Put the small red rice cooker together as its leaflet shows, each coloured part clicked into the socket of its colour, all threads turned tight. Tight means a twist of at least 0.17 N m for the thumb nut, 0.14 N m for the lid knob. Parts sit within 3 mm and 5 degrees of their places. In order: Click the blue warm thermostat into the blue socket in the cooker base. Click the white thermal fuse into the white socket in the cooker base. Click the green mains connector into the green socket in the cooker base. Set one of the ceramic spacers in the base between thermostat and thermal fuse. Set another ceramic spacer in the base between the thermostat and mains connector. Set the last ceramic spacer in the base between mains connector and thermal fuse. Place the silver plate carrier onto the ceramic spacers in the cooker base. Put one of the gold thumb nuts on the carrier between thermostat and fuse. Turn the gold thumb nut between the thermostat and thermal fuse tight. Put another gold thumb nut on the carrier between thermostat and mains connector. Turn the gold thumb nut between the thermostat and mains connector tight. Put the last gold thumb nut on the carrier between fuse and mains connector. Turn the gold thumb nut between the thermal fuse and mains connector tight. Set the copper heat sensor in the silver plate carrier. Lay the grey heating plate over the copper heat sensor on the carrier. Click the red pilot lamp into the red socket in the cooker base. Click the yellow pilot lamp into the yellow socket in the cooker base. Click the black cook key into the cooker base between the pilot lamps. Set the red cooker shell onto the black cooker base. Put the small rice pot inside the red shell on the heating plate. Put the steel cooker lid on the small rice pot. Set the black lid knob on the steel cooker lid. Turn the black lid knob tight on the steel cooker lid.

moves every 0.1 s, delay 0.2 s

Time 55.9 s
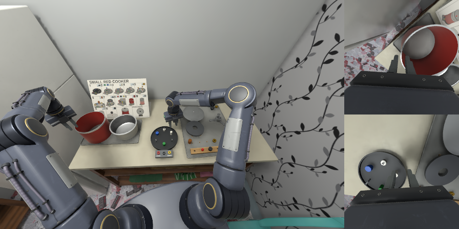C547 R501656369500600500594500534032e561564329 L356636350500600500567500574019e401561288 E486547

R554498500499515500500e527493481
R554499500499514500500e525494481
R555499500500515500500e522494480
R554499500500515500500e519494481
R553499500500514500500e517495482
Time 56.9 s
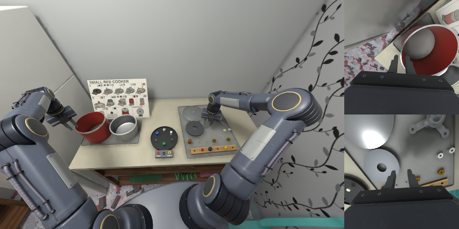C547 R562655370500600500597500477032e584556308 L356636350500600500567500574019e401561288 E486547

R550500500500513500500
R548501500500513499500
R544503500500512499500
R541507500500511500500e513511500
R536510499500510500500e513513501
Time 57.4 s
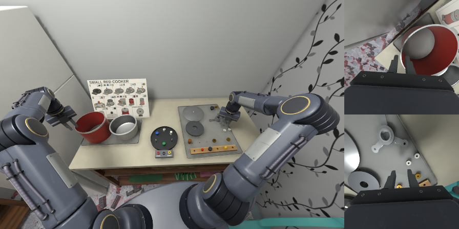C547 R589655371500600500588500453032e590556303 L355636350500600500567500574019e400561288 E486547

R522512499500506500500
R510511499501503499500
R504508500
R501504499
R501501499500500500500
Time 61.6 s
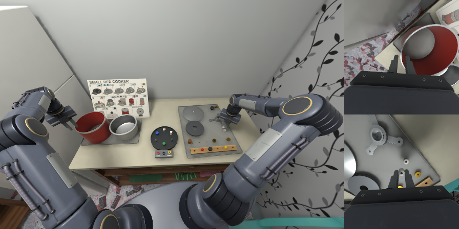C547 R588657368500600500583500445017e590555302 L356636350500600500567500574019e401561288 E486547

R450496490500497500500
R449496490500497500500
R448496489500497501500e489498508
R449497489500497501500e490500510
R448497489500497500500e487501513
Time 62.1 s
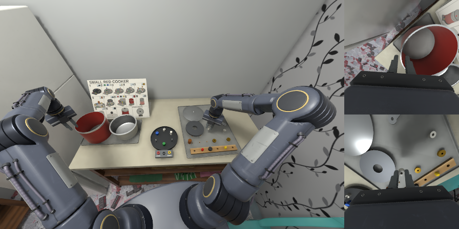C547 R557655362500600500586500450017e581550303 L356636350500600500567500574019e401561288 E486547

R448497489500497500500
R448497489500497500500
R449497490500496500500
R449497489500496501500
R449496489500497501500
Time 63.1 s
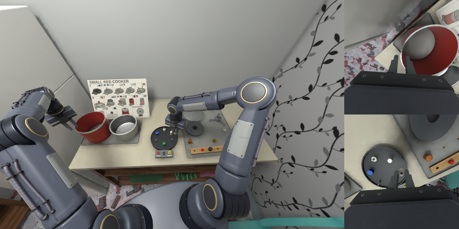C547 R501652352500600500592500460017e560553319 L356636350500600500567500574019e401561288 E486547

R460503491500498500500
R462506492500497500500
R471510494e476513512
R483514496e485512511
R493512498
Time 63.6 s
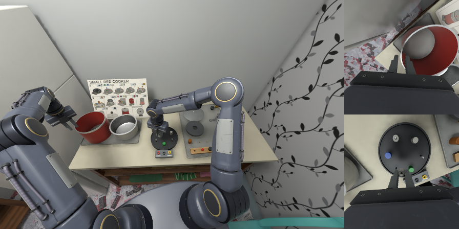C547 R477653347501600500594499465017e543557326 L356636350500600500567500574019e401561288 E486547

hold
hold
hold
hold
hold
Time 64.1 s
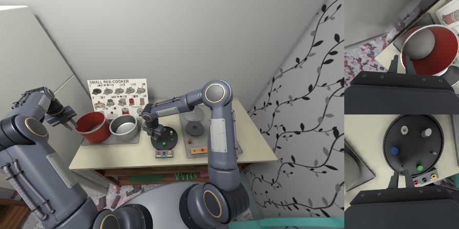C547 R472658346500600500594500466017e539561329 L356636350500600500567500574019e401561288 E486547

R502500500
R503500500
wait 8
R501500499
R501503498
R501505498
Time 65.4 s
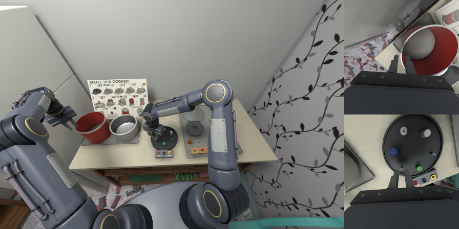C547 R473658346500600500594500466017e539560329 L356636350500600500567500574019e401561288 E486547

R501505499
R501505499
R501505499
R501505499
R501505500
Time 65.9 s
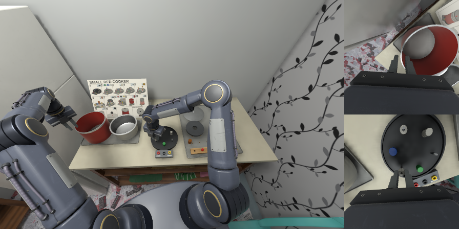C547 R473661346500600500594500466017e538561330 L356636350500600500567500574019e401561288 E486547

R501505500
R500503499
R500501499
hold
R501500499
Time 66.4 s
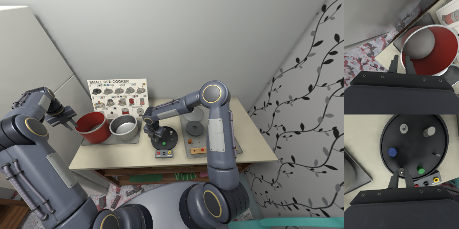C547 R473663346500600500594500465017e537562330 L356636350500600500567500574019e401561288 E486547

hold
R502500499
R502501500
R501503500
R500505499
R501505499
R501505499
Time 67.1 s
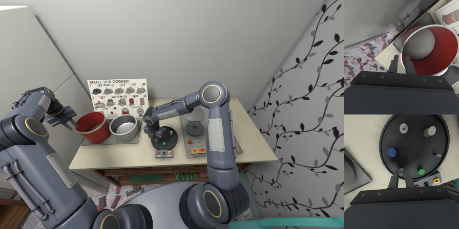C547 R473664346500600500594500466017e537563331 L356636350500600500567500574019e401561288 E486547

R501505499
R501504499
R501504499
R501503499
hold
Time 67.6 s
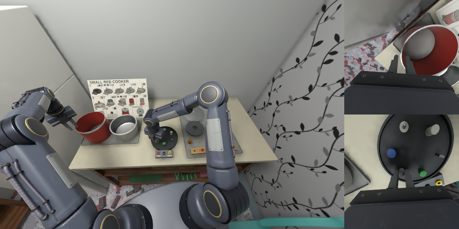C547 R473667346500600500594500466017e536564332 L356636350500600500567500574019e401561288 E486547

R501500500
hold
R501500500500500500515
hold
hold
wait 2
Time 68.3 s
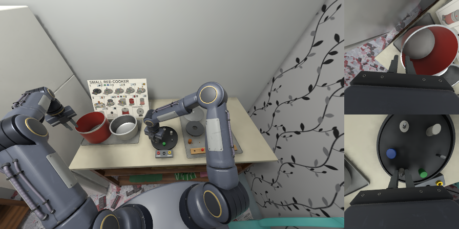C547 R473668346500600500594500466018e536565332 L356636350500600500567500574019e401561288 E486547

R501494499
R501485499
R507477500
R518474502e522488491
R532477505e531487489
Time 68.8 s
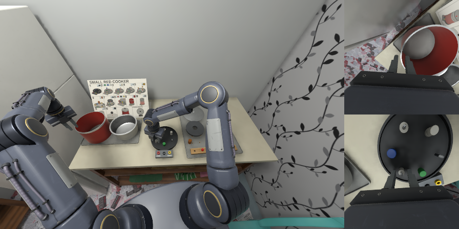C547 R473666346500600500594500466032e537563331 L356636350500600500567500574019e401561288 E486547

R541484507500501500500e535488488
R547491508e535490487
R549495509500501500500e535491486
R551497509500502500500e533492485
R551498509e531493484
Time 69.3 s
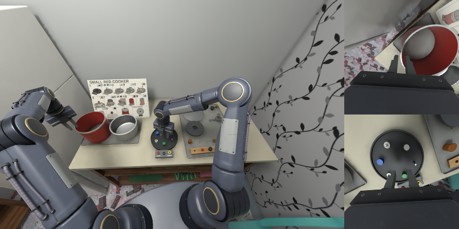C547 R490656349500600500594500465032e552556324 L356636350500600500567500574019e401561288 E486547

R552499509500501500500e529495483
R551499509500501500500e526496482
R550499509500502500500e523497483
R552499509
R551499509500501499500
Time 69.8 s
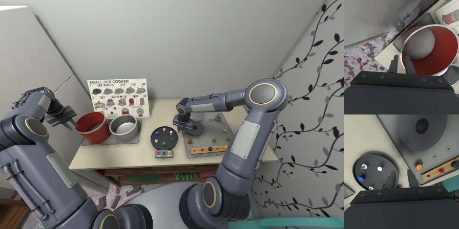C547 R517655354500600500593500463032e569552315 L356636350500600500567500574019e401561288 E486547

R551499509500502499500
R551499509
R551500510500501500500
R551499509500501500500e516504490
R551499509501502500500e516505492
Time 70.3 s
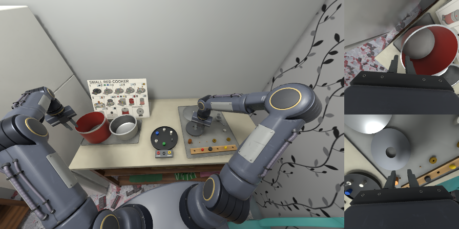C547 R545655360500600500592500460032e579550305 L356636350500600500567500574019e401561288 E486547

R550499509
R548500508500501499500
R545502508500501499500
R543503508500502500500
R541505507
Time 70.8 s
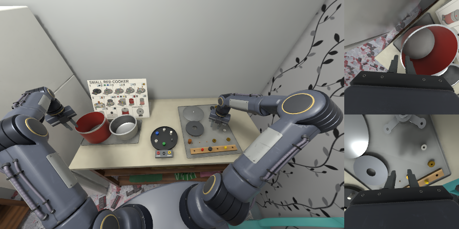C547 R573655365500600500591500458032e587553301 L355636350500600500567500574019e401561288 E486547

R536508506
R527511504
R514512502e509511504
R505510501
R502506499
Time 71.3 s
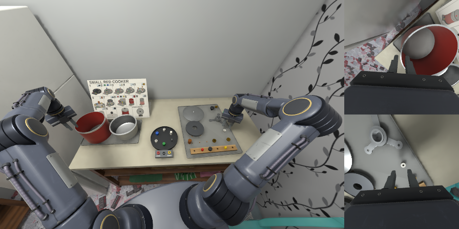C547 R592658369500600500590500456032e592558302 L355636350500600500567500574019e400561288 E486547

hold
R500500499
R500499499500501500500
hold
R499499499
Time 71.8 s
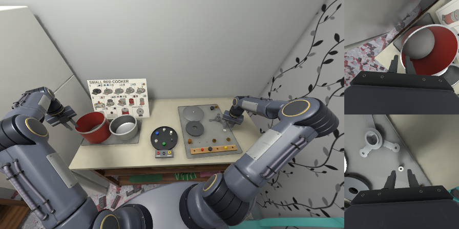C547 R594662369500600500590500456032e594560303 L355636350500600500567500574019e400561288 E486547

hold
hold
R498499499
hold
hold
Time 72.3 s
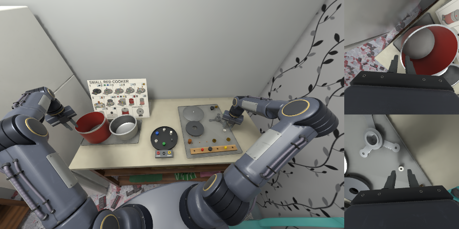C547 R594662369500600500589500455032e594560303 L355636350500600500567500574019e400561288 E486547

hold
R499506498
R498513498
R498517499
R499518499
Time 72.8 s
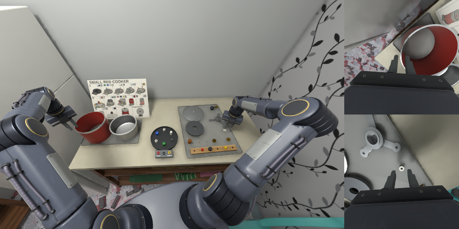C547 R594663369500600500589500455032e594561304 L355636350500600500567500574019e400561288 E486547

R500516499
R500513498
R500507499
hold
hold
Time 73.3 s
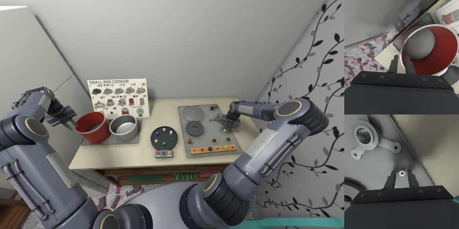C547 R593672369500600500589500455032e595565307 L355636350500600500567500574019e400561288 E486547

hold
hold
hold
R501499499
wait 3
R500499499500500500468
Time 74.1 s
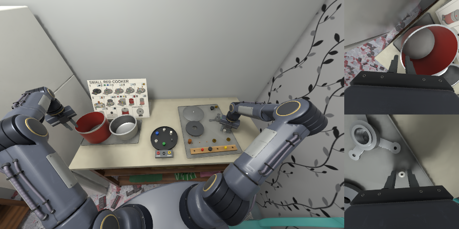C547 R593673369500600500589500455032e595565307 L355636350500600500567500574019e400561288 E486547

hold
hold
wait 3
R500496499
R500491499
R496486498501499500500
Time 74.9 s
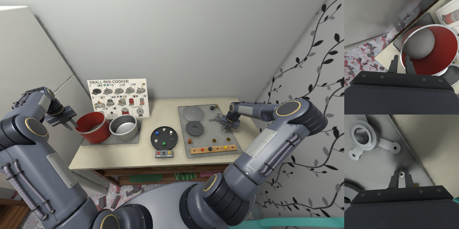C547 R593672369500600500589500455016e595565307 L355636350500600500567500574019e400561288 E486547

R489483497501497500500
R479482495500494500500
R467482492500490500500
R458485489500488500500e490488495
R454488488500487500500
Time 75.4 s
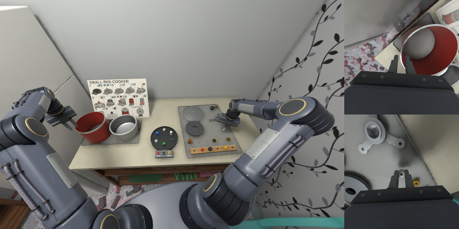C547 R589666368500600500591500459016e593560305 L355636350500600500567500574019e400561288 E486547

R453491488499486500500
R450492488500486500500
R450493488500486500500
R452494488500486501500
R450494487500486501500e490499509
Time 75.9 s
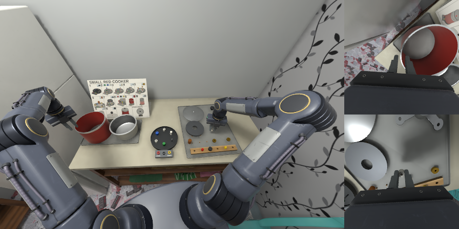C547 R567660363500600500598500481016e586554303 L355636350500600500567500574019e401561288 E486547

R450493487500486500500e489501511
R450493488500485500500
R451494488500486500500
R452494488500486501500
R452494488500486501500
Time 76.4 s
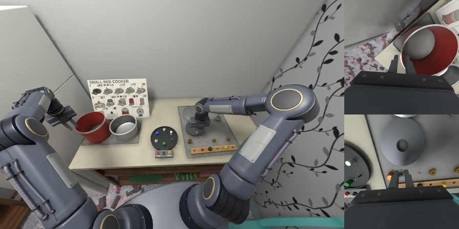C547 R537656356500600500599500511016e579552308 L356636350500600500567500574019e401561288 E486547

R455496489499487500500
R457497489500488500500e482509521
R460500490500489500500
R464504490500489501500
R472509492500491501500
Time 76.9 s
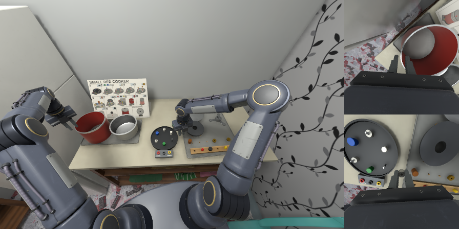C547 R511654350500600500594500535016e570554317 L356636350500600500567500574019e401561288 E486547

R483512496
R494511498500498500500
hold
hold
R501499500
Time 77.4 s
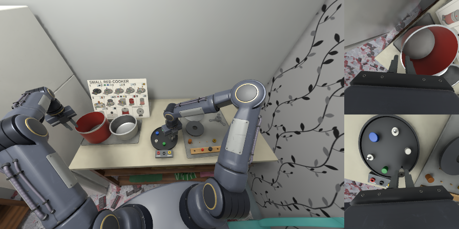C547 R499659347500600500588500547016e561559325 L356636350500600500567500574019e401561288 E486547

hold
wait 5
R501500499
R501503499
R502505499
R502505499
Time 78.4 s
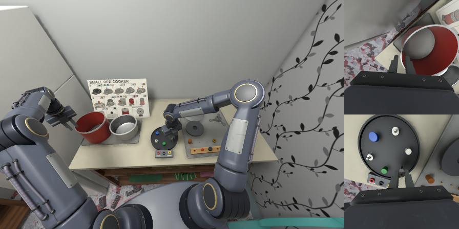C547 R499659347500600500588500547016e561559325 L356636350500600500567500574019e401561288 E486547

R501505499
R500505499
R500505499
R501505499
R501505500
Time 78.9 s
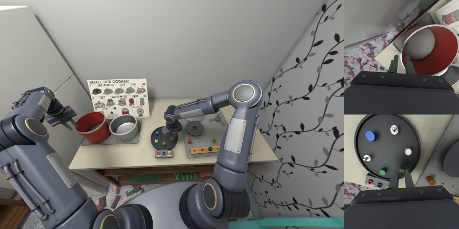C547 R499662347500600500588500547016e561560326 L356636350500600500567500574019e401561288 E486547

R500503500
R500501499
hold
R501500498
hold
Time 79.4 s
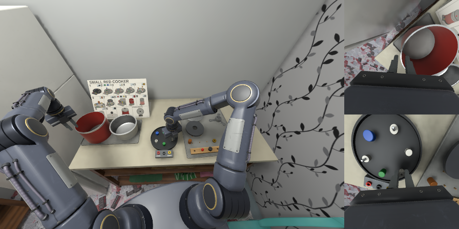C547 R499664347500600500588500547016e560561327 L356636350500600500567500574019e401561288 E486547

R501501499
R501502500
R500504500
R500505499
R500505499
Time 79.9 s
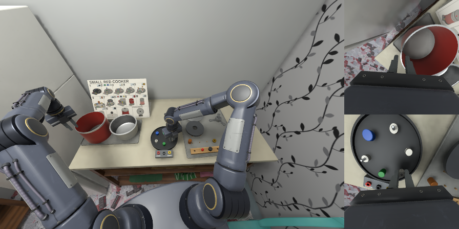C547 R499665347500600500588500547016e560561327 L356636350500600500567500574019e401561288 E486547

R501504499
R501504500
R501505499
R501505499
R500503499
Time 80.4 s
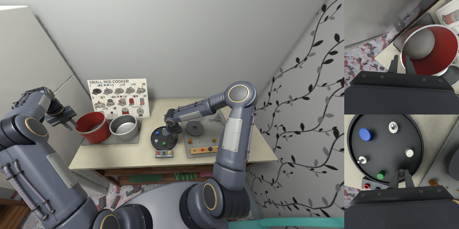C547 R499668347500600500588500547016e559563329 L356636350500600500567500574019e401561288 E486547

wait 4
R501500499
R501501500
hold
hold
R501500499
hold
hold
hold
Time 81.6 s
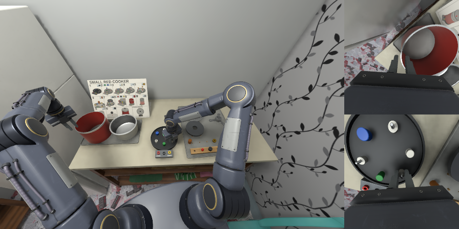C547 R499669347500600500588500547016e559563329 L356636350500600500567500574019e401561288 E486547

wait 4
R501499499500500500512
hold
hold
hold
R500500500
hold
R500499499
R501492499
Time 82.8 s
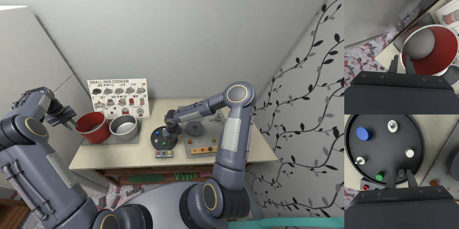C547 R499669347500600500588500547028e559563329 L356636350500600500567500574019e401561288 E486547

R502484500
R509476504500503500500
R519472509500505500500
R530477515500507500500
R539484521500510500500
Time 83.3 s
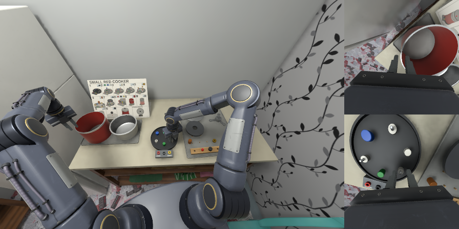C547 R500665347500600500589500547028e561560326 L356636350500600500567500574019e401561288 E486547

R544491523500512500500e523497486
R544495523500511500500e522500489
R546497524501512500500e519502491
R546499524501512500500
R547499525500512500500
